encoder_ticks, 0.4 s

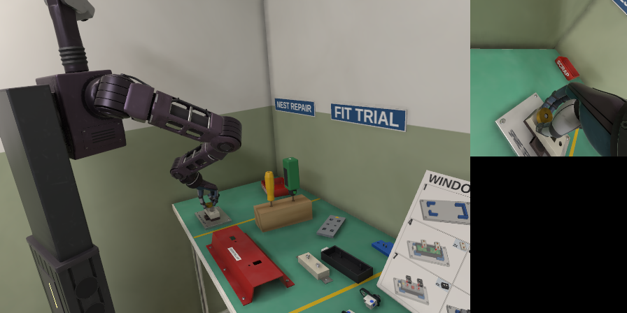R joints 61 29 -119 112 11 -81 120, 390 -69 53, 0 0 -100, 99 -17 0, 24, tips 12 20 106, 21 56 106, 5 56 107, -9 34 56, -18 32 50. Torso joints 798. Base. Camera -312 -929 549, 68 67 -28, 67 -73 -11
2745,2380,692,3319,2176,1129,3419,24,12,20,106,21,56,106,5,56,107,-9,34,56,-18,32,50,798,0,0,2048

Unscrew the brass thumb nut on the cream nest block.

2760,2395,670,3326,2152,1183,3378,8,14,38,100,19,48,103,5,49,102,-9,34,53,-17,33,48,798,0,0,2048
